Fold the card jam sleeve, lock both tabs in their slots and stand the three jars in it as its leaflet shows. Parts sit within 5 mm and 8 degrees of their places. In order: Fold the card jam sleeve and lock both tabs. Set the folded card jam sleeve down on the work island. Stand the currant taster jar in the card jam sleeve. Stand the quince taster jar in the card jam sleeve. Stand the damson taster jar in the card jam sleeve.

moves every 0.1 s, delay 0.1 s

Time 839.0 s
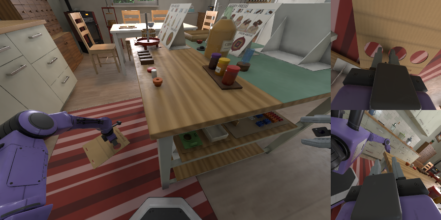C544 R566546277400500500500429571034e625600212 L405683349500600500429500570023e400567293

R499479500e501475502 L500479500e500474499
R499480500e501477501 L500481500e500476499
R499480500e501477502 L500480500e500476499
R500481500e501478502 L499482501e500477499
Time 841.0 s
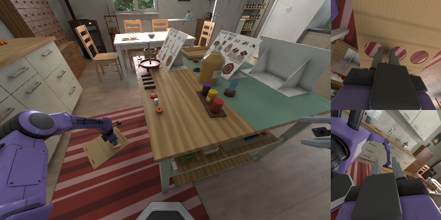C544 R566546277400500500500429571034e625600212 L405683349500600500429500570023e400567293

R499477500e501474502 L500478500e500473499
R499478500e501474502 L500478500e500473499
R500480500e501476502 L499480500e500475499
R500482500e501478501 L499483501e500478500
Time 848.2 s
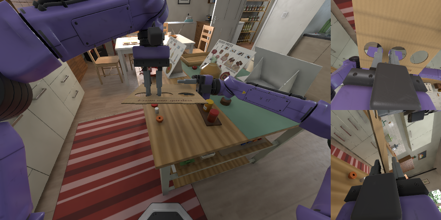C544 R509564346400500501500406534032e610559276 L487553317500594466600500500023e431523276

R499501500500500500495
hold
R500501501500500500495
hold
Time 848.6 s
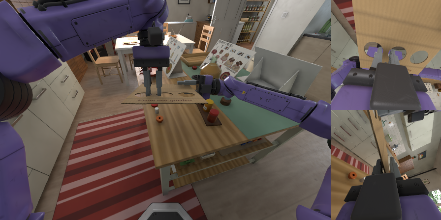C544 R509564346400500501500406534019e610559276 L487553317500594466600500500023e432523276

R500501500500500500495
R499501500
R499501500500500500496
hold
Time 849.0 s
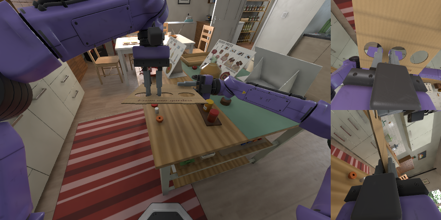C544 R509563346400500501500406534010e610559276 L487553317500594466600500500023e432523276

R499501500500500500497
hold
R500501500500500500497
hold
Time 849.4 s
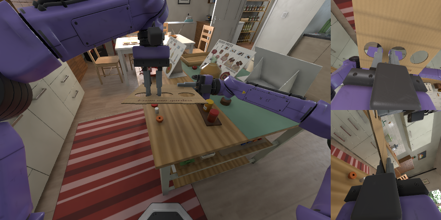C544 R509563346400500501500406534007e610559276 L487553317500594466600500500023e431523276

hold
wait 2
R499501500 L499502500500500500513
hold
hold
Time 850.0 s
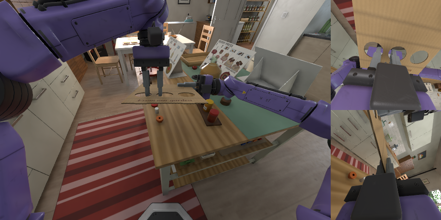C544 R509563346400500501500406534006e610559276 L487553317500594466600500500036e432523276

hold
L499501500
L498493502
L495485503500499498500
L486482499500495487500
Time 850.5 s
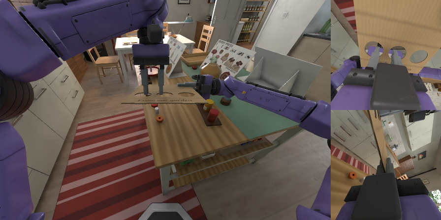C544 R509564346400500501500406534006e610559276 L486549318502594466600498501036e433523276

L475484493500491475500e434504491
L464485489501487465500e407514484
L459486487501486461500
L462490485500485460500
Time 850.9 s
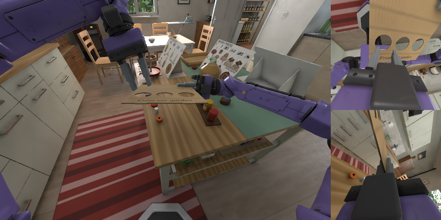C544 R509563346400500501500406534006e610559276 L476544315541586469591462514036e404527270

L468493483500486460500
L473498482500486460500
L474502482500486460500
L477507484500486461500
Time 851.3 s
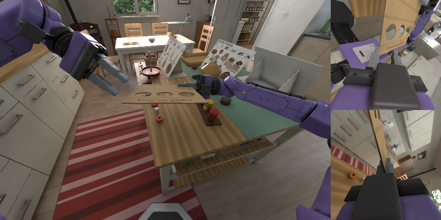C544 R509563346400500501500406534006e610559276 L464542307586547483550419530036e374546255

L482510486500487462500
L491513490500488466500
L499515493500489470500
L509513495500492480500
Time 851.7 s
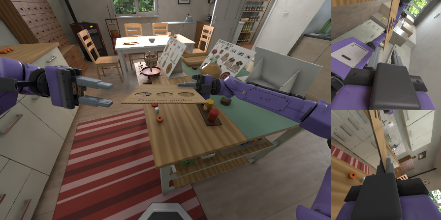C544 R509563346400500500500406534006e610559276 L461547304600507498507406534036e363571241

L517509497500496489500
L524505499500499496500
L529503500
L533502500
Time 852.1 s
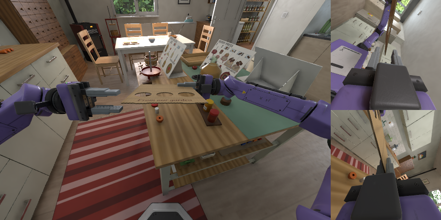C544 R509563346400500501500406534006e610559276 L470548303600501500501406534036e363572241

L535501500
L533501500
L528501500
L517502500
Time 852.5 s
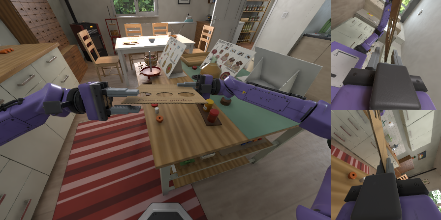C544 R509563346400500501500406534006e610559276 L482548303600501500501406534036e365564248

hold
L500501500
hold
hold
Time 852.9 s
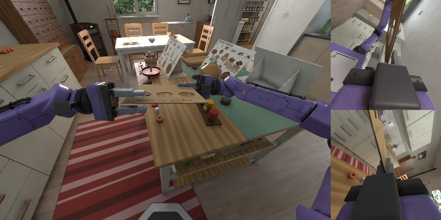C544 R509563346400500501500406534006e610559276 L483548303600501500501406534036e366563249

hold
hold
L500500501
hold
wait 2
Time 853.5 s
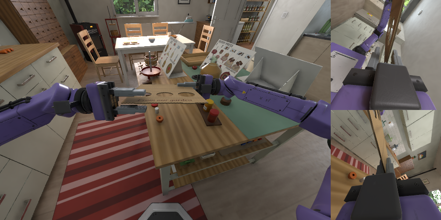C544 R509563346400500501500406534006e610559276 L483548303600501500501406534036e366563249

hold
L500501500500500499495
hold
L500501500500500500495
hold
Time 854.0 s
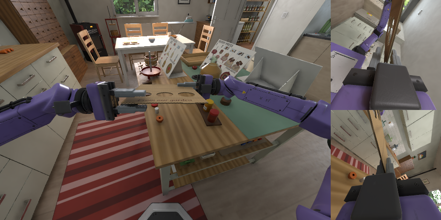C544 R509563346400500501500406534006e610559276 L483548303600500500500406534026e366563249

L499502500500500500495
hold
L499501500500500500495
L500501500
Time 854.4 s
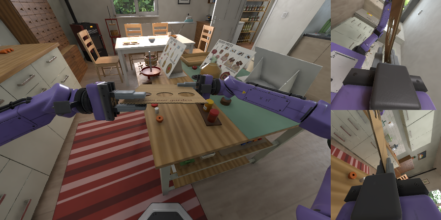C544 R509563346400500501500406534006e610559276 L483548303600500500500406534016e366563249

L500501500500500500495
hold
L500501500500500500497
hold
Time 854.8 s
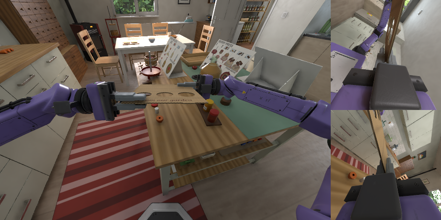C544 R509563346400500501500406534006e610559276 L483548303600500500500406534007e366563249

L500501500500500500497
hold
R500501500498500500500 L500501501502500500500
R500501500494500500500 L499501501506500500500
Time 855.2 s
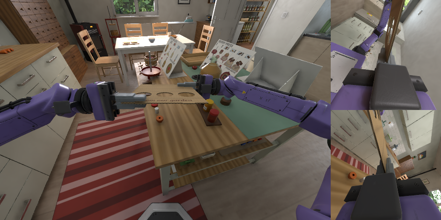C544 R509563346400500501500407536006e610559276 L483548303600500500500406533006e366563249

R500501500488500500500 L499502501513500500500
R499501499482500500500 L499502501519500500500
R499501499477500500500 L500502502524500500500
R499501498475500500500 L500501502526500500500
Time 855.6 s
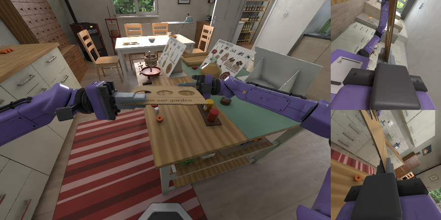C544 R509563346400500501500415553006e610558276 L483548304600500500500401512006e366564249

R500501497475499500500 L500502503526499500500
R500500496475499500500 L500502503526499500500
R500499496475500500500 L500503504526500500500
R499499496475500500500 L499503504527500500500
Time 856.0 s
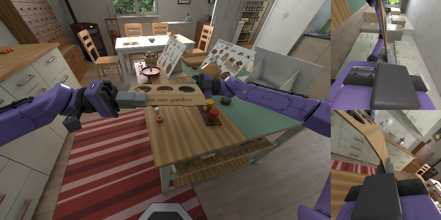C544 R509563344400500501500440580006e610556275 L483548305600500500500403475006e366564250

R499497496475500500500 L499505504527500500500
R499494496475499500500 L500508504527499500500
R500491496475500500500 L500511504527500500500
R500490495475500500500 L500513505526500500500
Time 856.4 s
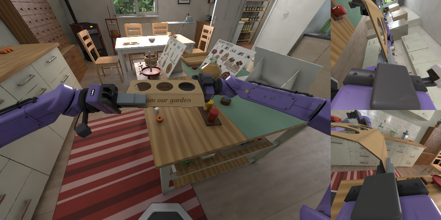C544 R509561343400501500500464593006e610553273 L483551306600500500500415447006e366565251

R500489495474500500500 L499514506526500500500
R499488494474499500500 L500514507527499500500
R499490493475499500500 L499513508527499500500
R500491491475500500500 L499510509527500501500
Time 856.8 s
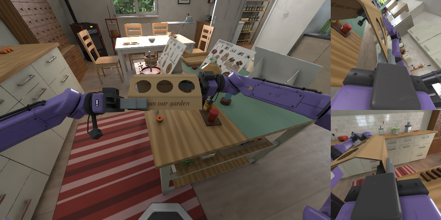C544 R509556341400501500500496600006e610550271 L483555309600500500500438422006e366567253

R500494490475500500500 L499508510527500501500
R500496489475500500500 L500506511527500500500
R500498488475499499500 L500505513526499500500e503503509
R499498486475499499500 L500504514526499500500e503504510
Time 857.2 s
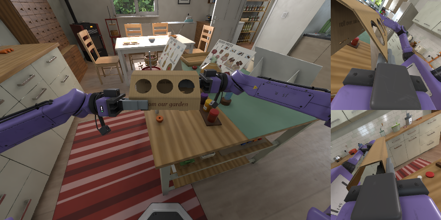C544 R509553337400500501501529596006e611548268 L483558312600500499499468405006e367568256

R498500486475498499500 L499503514526498500500
R498502488476498499500 L499501512527498499500
R499504490476498499500 L500499509527498499500
R500506494475498499500 L500496506526499500500
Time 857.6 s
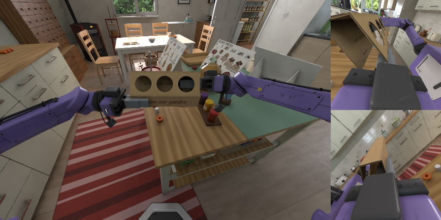C544 R509553333400500500500558582006e612546265 L483558316600500499499502400006e368569259

R500507496475499499500 L500494505526499500500
R499509496475499499500 L499493504526499500500
R499509496478499499500 L499494504524499500500
R499507497482499499500 L499496503520499500500
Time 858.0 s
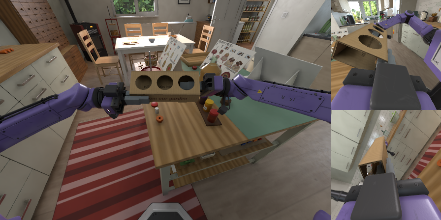C544 R509556331400500500499580559006e612546264 L483556318600501500500534406006e369569260

R500505498487499499500 L499498503514500499500
hold
R500502499
L499501500501499500500
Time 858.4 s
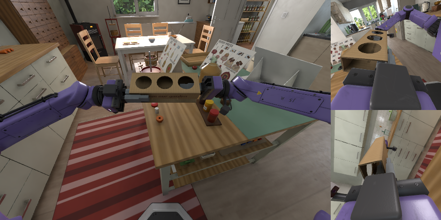C544 R509557331400500500500587550006e612545264 L483555318600500500500545411006e369570261

hold
hold
R500501498 L499501503504500500500
R500500496 L499502505507500500500
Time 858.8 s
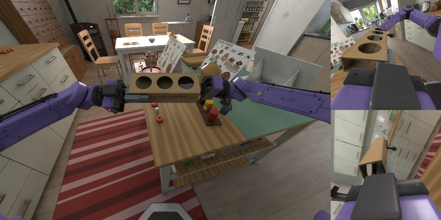C544 R509557331400500500500586550006e612545264 L483555318600500500500546411006e369570261

L499502505507499500500
R500500497
R500500497 L499503502
R500499497 L499504502
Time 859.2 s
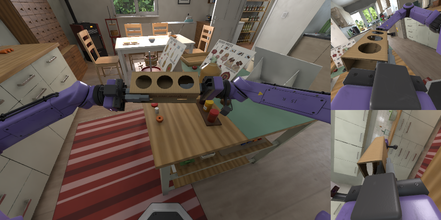C544 R509556330400500500500587550006e613545263 L483555319600500500500551414006e369570261

R500499498
hold
R499499500 L499503501
L499504500500499501500
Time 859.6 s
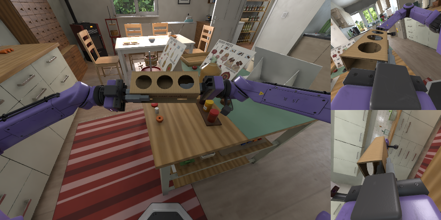C544 R509556330400501500500586550006e613545263 L483556319600499499500552414006e369570261

R500499501
R500499501e497495499
L500504499
R500499501
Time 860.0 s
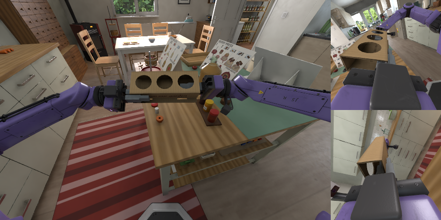C544 R509555330400501499500586551006e612544263 L483556319600499500500551414006e369570261

R500499501 L499504499
hold
hold
L499503500500500501540
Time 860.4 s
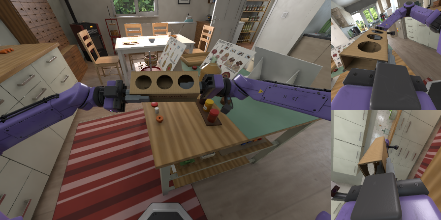C544 R509555330400501499500586551006e611543263 L483556319600499500500551414006e369570261

L499503499500500501540
L499503499500500501540
L500501500500500500518
L500501500
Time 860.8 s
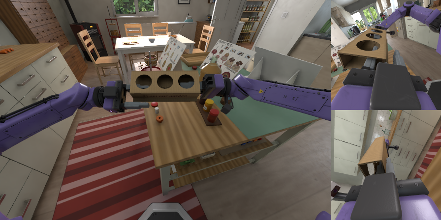C544 R509555330400500499500587550006e612544263 L483556319600500500500551414055e369570261

hold
L498502500
L488501500
L476501500
L462501500
